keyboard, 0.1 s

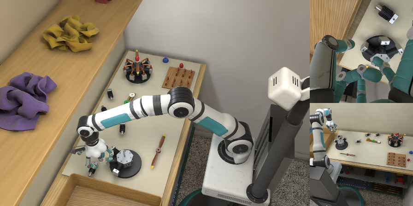R -256 1293 803, 12 99 -6, 66 -3 75, 53, tips 0 -35 147, 112 -36 129, 20 28 147, -20 28 147, 20 7 93. Base. Camera 1487, 0 74 67, 100 0 0

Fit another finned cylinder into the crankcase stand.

> d1 w7 e1
